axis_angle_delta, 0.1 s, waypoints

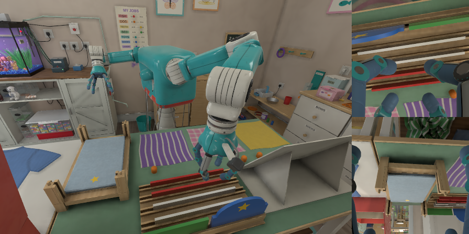R 396 8 226, 7 55 -83, -62 67 40, 126, tips 0 -73 123, 72 0 123, 0 72 123, -72 0 123. L 177 740 237, 1 0 -100, 91 42 0, 44, tips 0 29 123, 29 0 123, 0 -29 123, -29 0 123. Base. Camera 385 954 546, -38 -78 -50, -91 42 3

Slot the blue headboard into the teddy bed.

right position: 0.0 0.0 0.0
left position: -2.0 0.9 -0.5; rotation: 0.14 0.03 0.99 1.9; thumb: 0.0 0.0 0.0; index: 0.0 0.0 0.0; middle: 0.0 0.0 0.0; ring: 0.0 0.0 0.0
base: 0.0 0.0 0.0
